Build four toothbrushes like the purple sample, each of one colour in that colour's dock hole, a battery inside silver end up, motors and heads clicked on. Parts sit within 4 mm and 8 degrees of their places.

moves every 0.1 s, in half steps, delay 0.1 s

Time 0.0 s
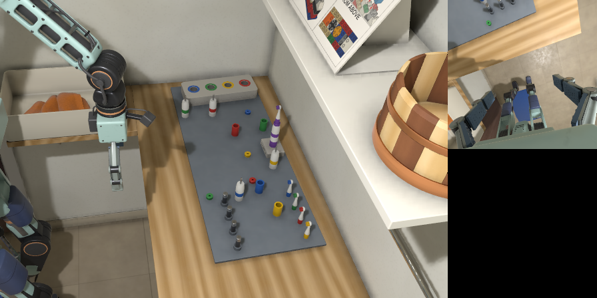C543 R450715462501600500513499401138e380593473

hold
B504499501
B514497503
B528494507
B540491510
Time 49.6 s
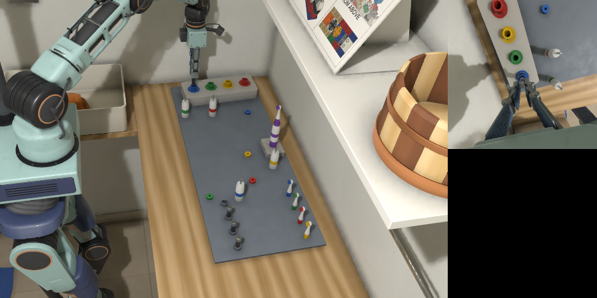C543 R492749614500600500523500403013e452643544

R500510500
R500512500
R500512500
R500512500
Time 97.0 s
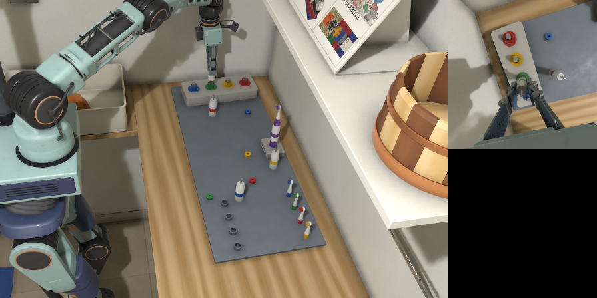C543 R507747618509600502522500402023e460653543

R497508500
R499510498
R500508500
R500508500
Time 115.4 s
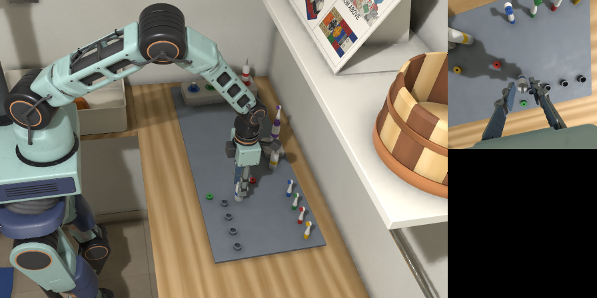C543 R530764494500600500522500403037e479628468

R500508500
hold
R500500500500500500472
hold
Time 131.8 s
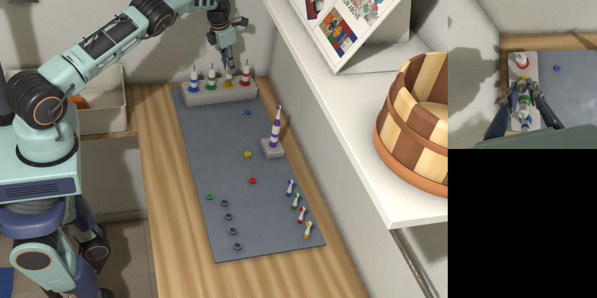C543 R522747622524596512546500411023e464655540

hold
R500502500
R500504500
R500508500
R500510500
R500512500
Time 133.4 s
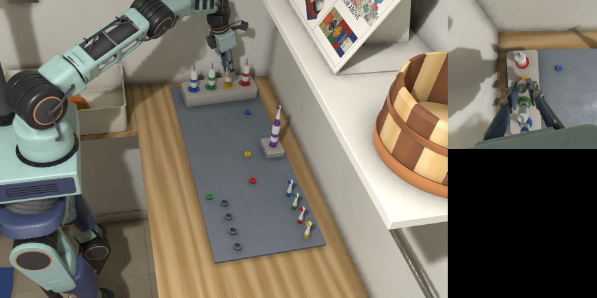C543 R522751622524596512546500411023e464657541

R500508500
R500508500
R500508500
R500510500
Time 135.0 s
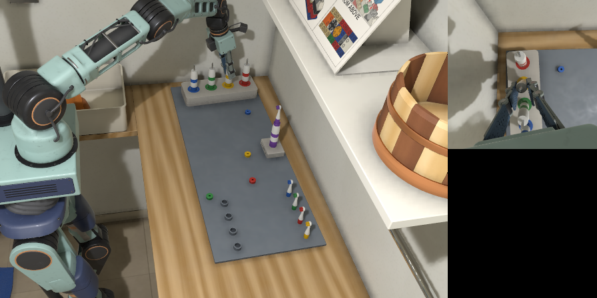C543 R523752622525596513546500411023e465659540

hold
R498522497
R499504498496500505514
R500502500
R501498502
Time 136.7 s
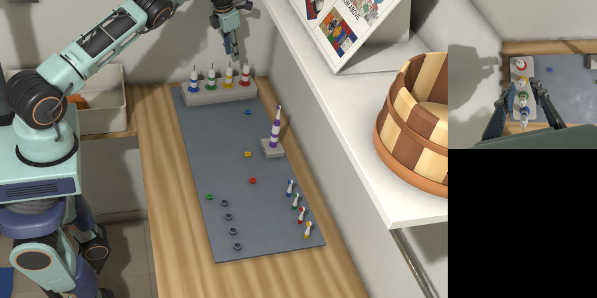C543 R525731618523597511544500410037e464647536

R544526436498510504500
R549544429496514505500
R546560432498516507500
R541574438498516507500
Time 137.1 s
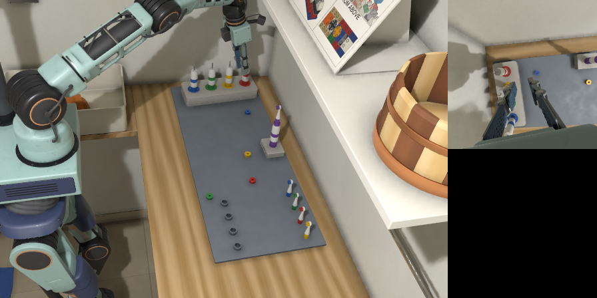C543 R535739603520598507535500406032e471649530

R532586450496516505500
R523590464498514504500e525556496
R513584477498510504500e519558498
R509572488498508504500
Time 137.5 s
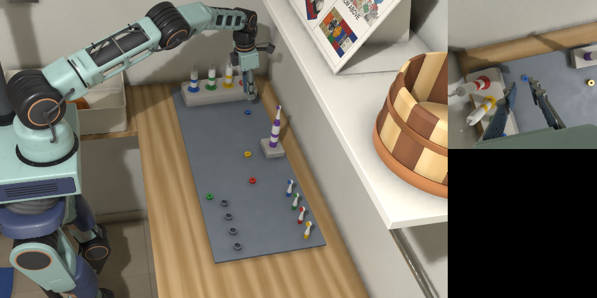C543 R540758595516599504525500403032e476660528

R503552498498506501500
R500536500
R499518498
R500506500
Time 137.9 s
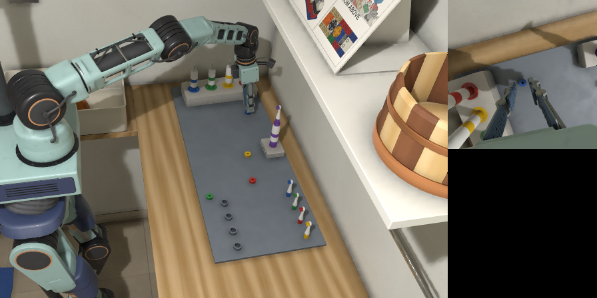C543 R541766594515599503523499403032e476667530

hold
hold
R500506500502500499500
R500512500503500498500
R500518500502502496500
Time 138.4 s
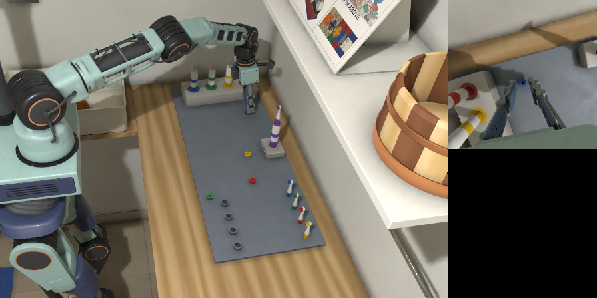C543 R541767594516599503523499403032e476667530

R501520502
R500516500
R502508499
hold
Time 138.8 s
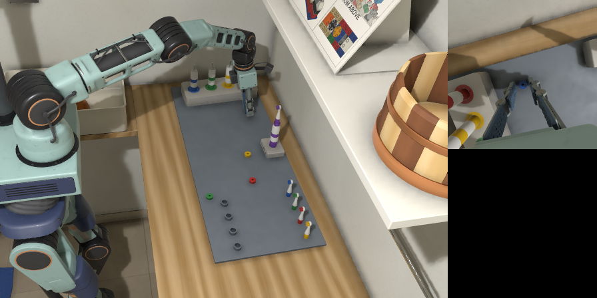C543 R541771594518598504522500402032e476668530

R500502500
R500502500500500500482
hold
hold
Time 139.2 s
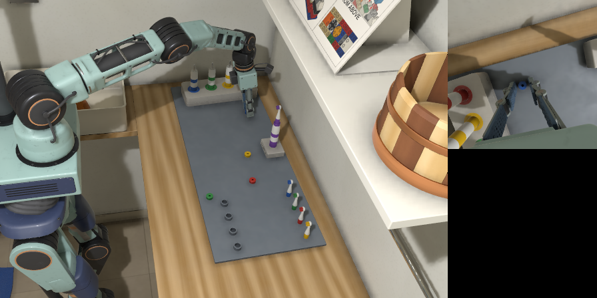C543 R541771594518598504522500402027e476668530

hold
hold
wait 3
R500490500
R498478501
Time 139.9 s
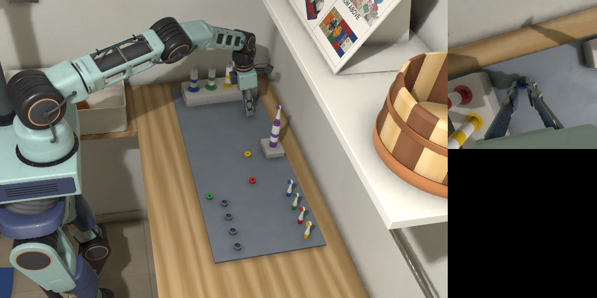C543 R541771594518598504522500402019e476668530

R494460502
R488446504
R471430512
R453424518
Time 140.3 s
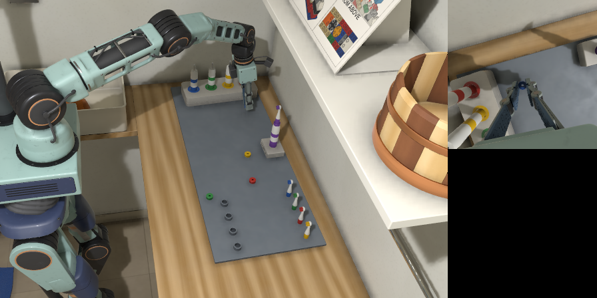C543 R539761595518598504522500402019e475657529

R437426523
R427432526
R419436530
R419440530e465446504
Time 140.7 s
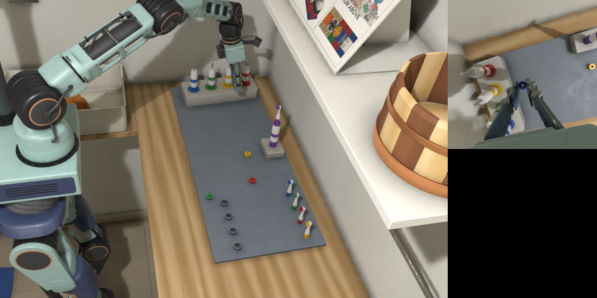C543 R525746601518598504522500402019e467641530

R418444531e465454504
R418448531e463458508
R414456533
R418466531
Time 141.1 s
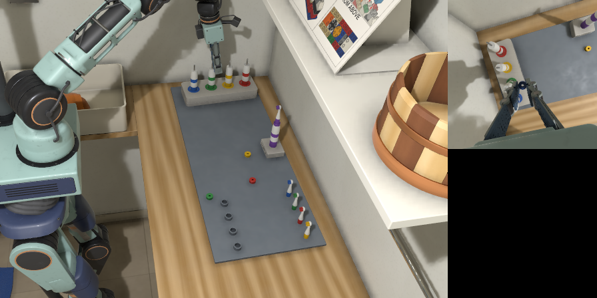C543 R509735607518598504522500402019e461633531

R431484525
R446500519
R467514513
R483520508
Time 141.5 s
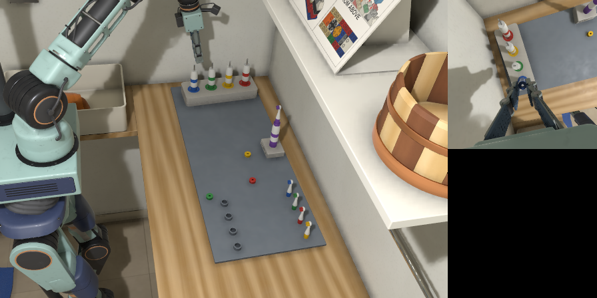C543 R493731613518598504522500402019e453629534

R494516502
R500508500
hold
R500502500
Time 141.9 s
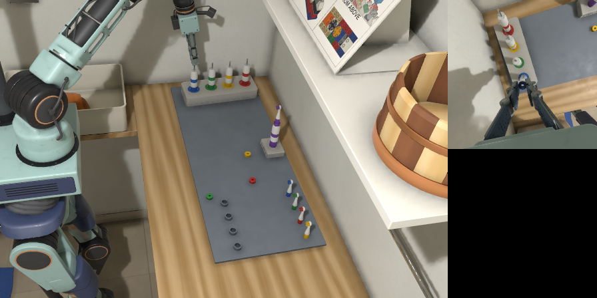C543 R491734613518598504522500402019e453629535

hold
hold
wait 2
R500504500
R500508500
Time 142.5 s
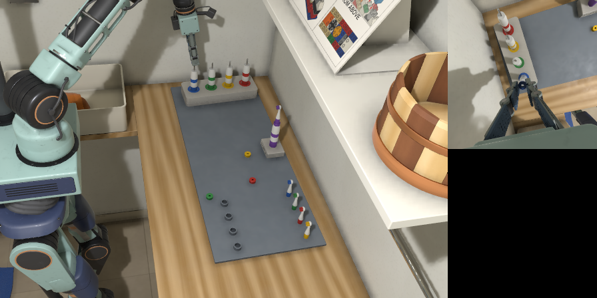C543 R491734613518598504522500402019e453630535

R500510500
R500510500
R500510500
R500510500
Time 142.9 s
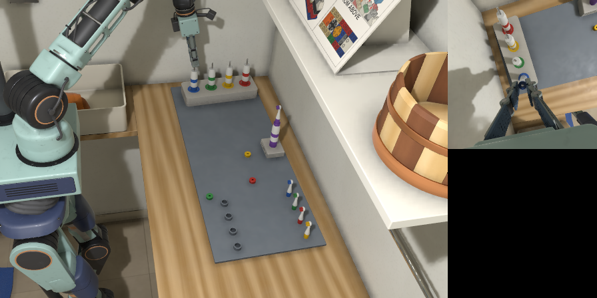C543 R491736614518598504522500402019e454631535

R500510500
R500510500
R500510500
R500510500
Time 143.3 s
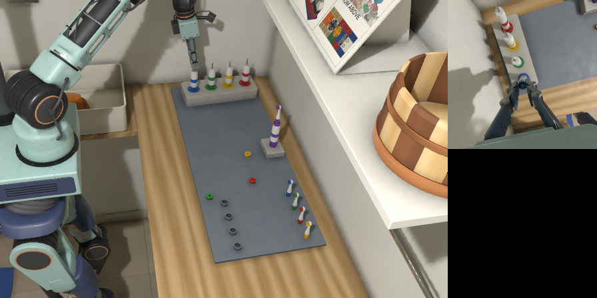C543 R491739613517598504522500402019e454632536

R500510500
R500510500
R500510500
R500510500
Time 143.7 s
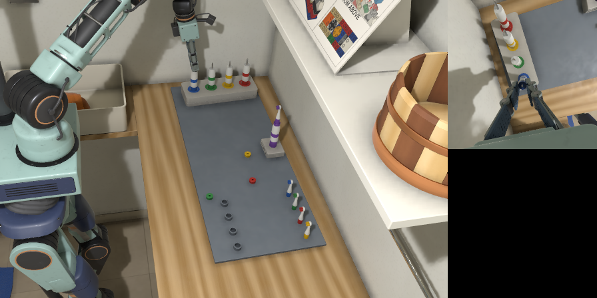C543 R491741614518598504522500402019e454632537

R500508500
hold
hold
R500504500500500500513
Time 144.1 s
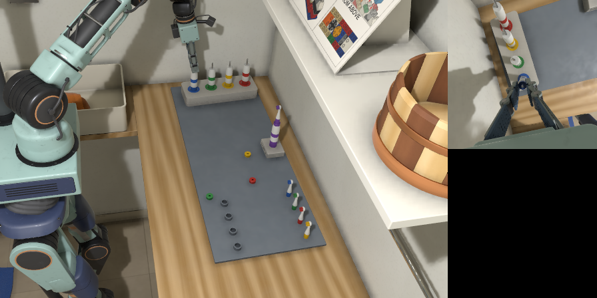C543 R491742614518598504522500402019e454633537

hold
hold
hold
R500492500
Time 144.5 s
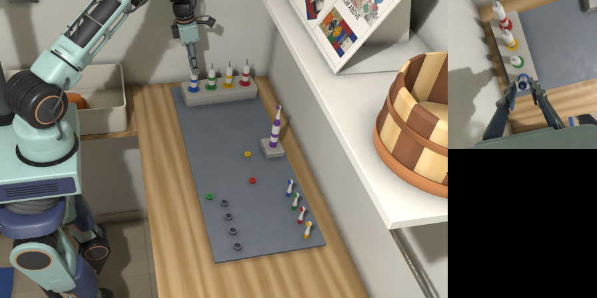C543 R491742613518598504522500402032e454633537

R500482500
R502466499
R502450496
R509446488
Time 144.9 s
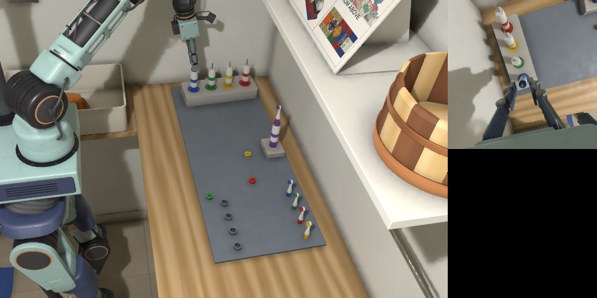C543 R492735613518598504522500402032e453629535

R516454475
R530472457
R539492439500500497500e519472455
R548510425
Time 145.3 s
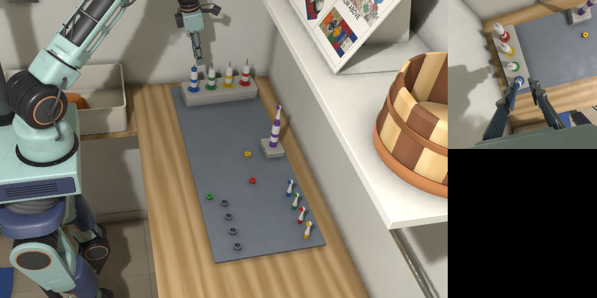C543 R496729606518598504522500402032e454625530

R553522418500500497500
R558534415
R556540416500500497500
R555542417500500497500
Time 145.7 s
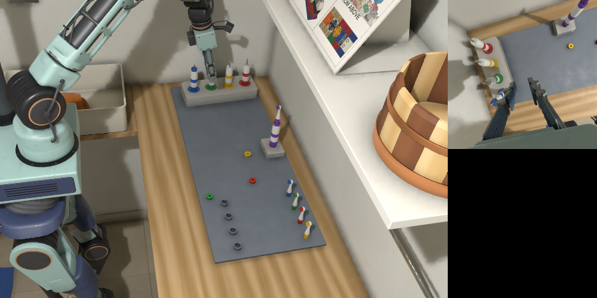C543 R509735586521598505522500402032e460620518

R553542418500500497500
R555546417500500497500
R554548416500500497500
R553548418500500497500
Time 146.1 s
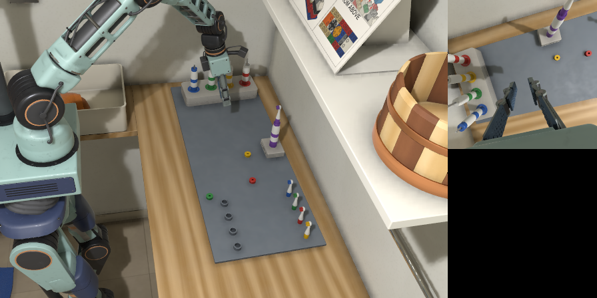C543 R519744570522597505522500402032e464620512

R552548420500500497500e533518467
R552550420500500497500e534522466
R550550421500500497500e533524467
R546548429e532526473
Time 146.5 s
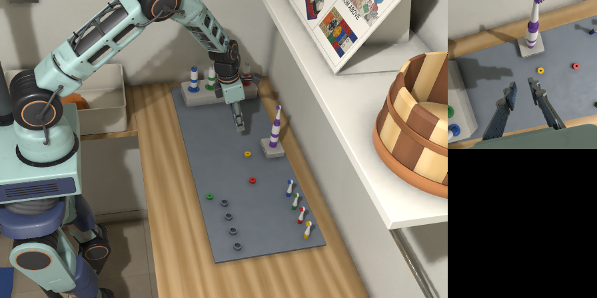C543 R530755552524597506522500403032e471623504

R540546441500500497500e527526479
R530542457e521524488
R513532477e514520499
R505520491e508514504
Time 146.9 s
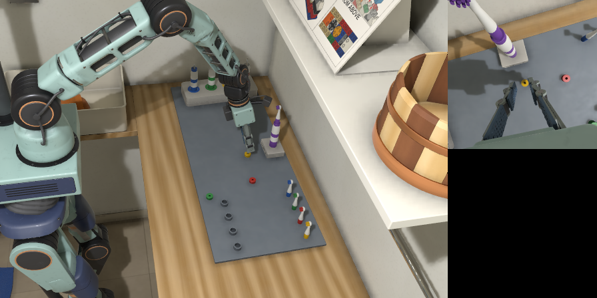C543 R538765540525597506523501403032e478630499

R500510497499502498500e502506506
R500504500
hold
hold
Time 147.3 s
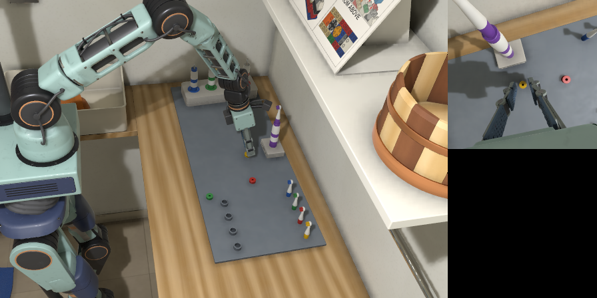C543 R538767540526596506522500402032e478631500

hold
R498504501
R498512501
R500518500
R500520500
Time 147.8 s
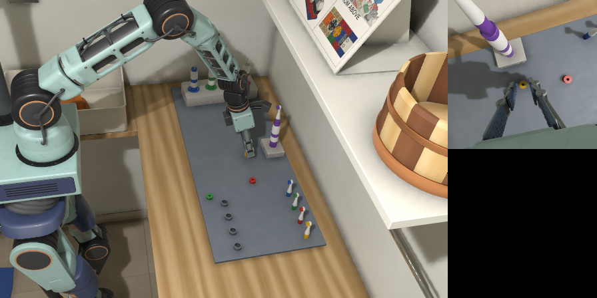C543 R538769540526596506522500402032e479633501

R500516500
hold
hold
R500500500500500500482
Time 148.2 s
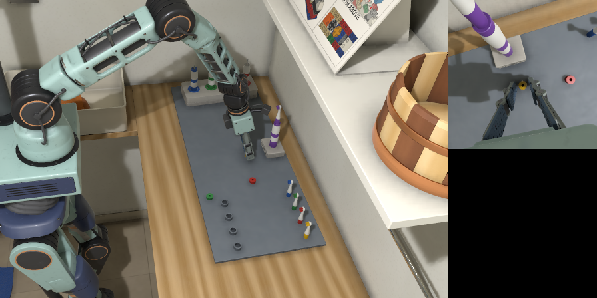C543 R538771540526596506522500402032e479634502

hold
hold
hold
hold
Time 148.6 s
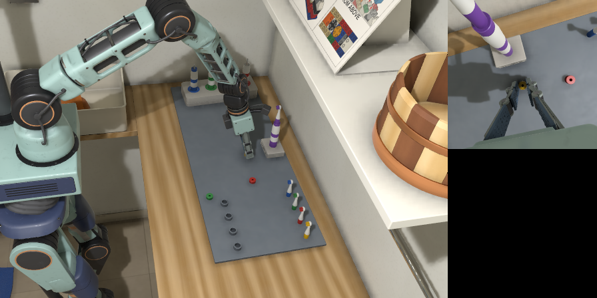C543 R538771540526596506522500402020e479634502

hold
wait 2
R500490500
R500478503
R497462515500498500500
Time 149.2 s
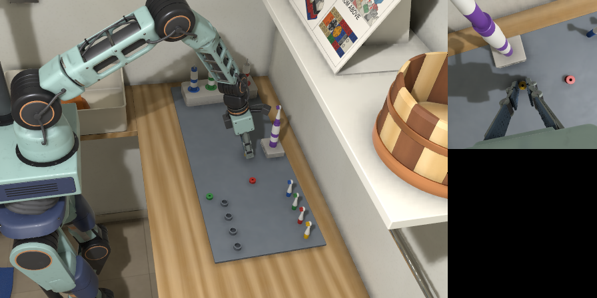C543 R538770540526596506522500402020e479633502

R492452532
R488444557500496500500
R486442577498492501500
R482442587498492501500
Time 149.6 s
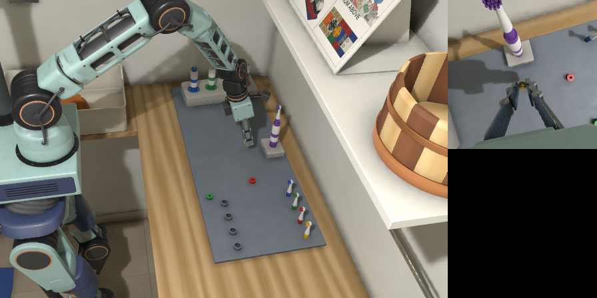C543 R537760547526596506524500403021e475628502

R481444590500492500504
R481444593500490500500
R481444593501490502500
R483448592501490502500e491508527
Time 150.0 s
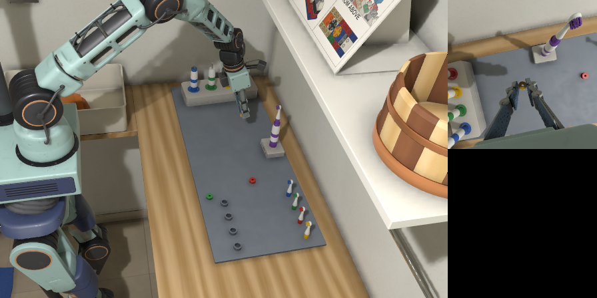C543 R532746569525597507531499405020e471626510

R482448595502490499504e490512530
R481450593502490499500
R479452594500490500500
R481456596500490500500
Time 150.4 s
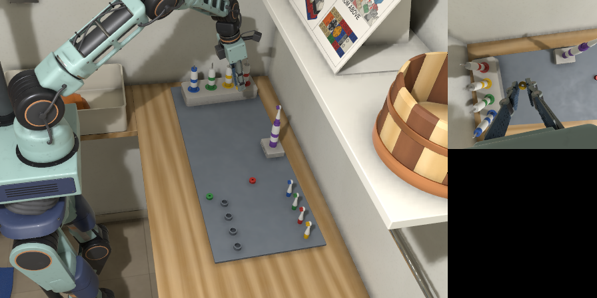C543 R529736587524597509537500407020e469629515

R482462597500490500500
R480472599502492499500
R481486593502492499500
R486506577
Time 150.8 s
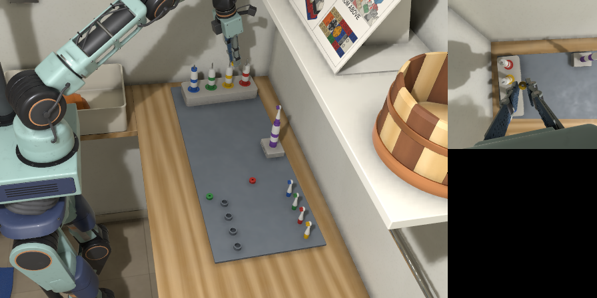C543 R524727611523597511544500410020e465640532

R491522557502496499500
R496528534
R498526514
R500518503
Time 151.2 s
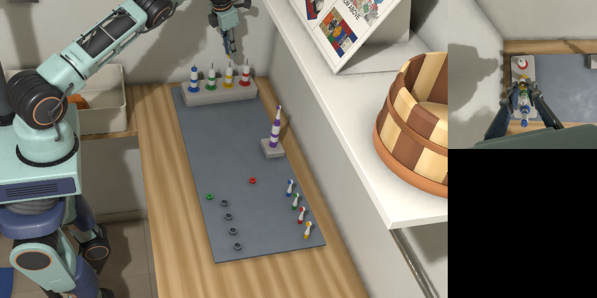C543 R522732622523597511546500411020e463650539

R501508502
R502502499
hold
hold
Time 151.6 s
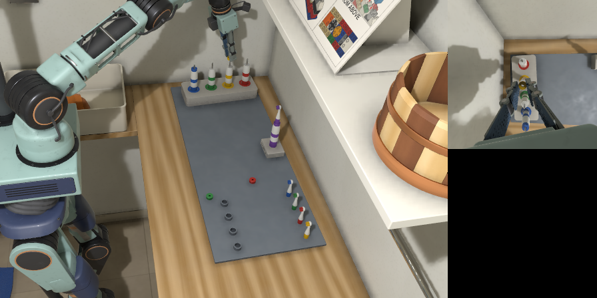C543 R522733622523597512546500411020e463650539

hold
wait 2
R500504500
R501506502
R501510502
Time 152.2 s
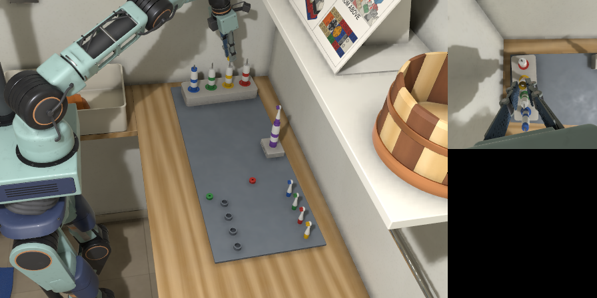C543 R522734622523597512546500411020e463650539

R500510500
R500510500
R502510499
R500512500
